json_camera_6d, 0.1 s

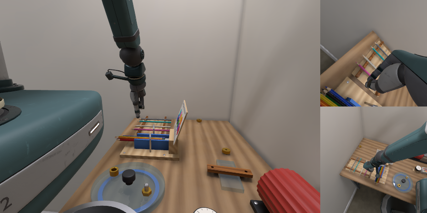R -88 32 644, 4 100 3, 10 -3 99, 0, tips 15 40 125, 17 52 126, 6 44 71. Base. Camera 1184, 0 -97 -25
{"arm": {"position": [-0.088, 0.032, 0.644], "rotation": [-0.994, 0.037, 0.099, 0.098, -0.032, 0.995], "gripper": 0.000, "thumb": [0.015, 0.040, 0.125], "index": [0.017, 0.052, 0.126], "middle": [0.006, 0.044, 0.071]}, "base": [0.000, 0.000, 0.000]}

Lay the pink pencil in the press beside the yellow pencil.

{"arm": {"position": [-0.081, 0.054, 0.676], "rotation": [-0.993, 0.047, 0.106, 0.101, -0.106, 0.989], "gripper": 0.003, "thumb": [0.015, 0.033, 0.125], "index": [0.016, 0.061, 0.126], "middle": [0.006, 0.044, 0.074]}, "base": [0.000, 0.000, 0.000]}
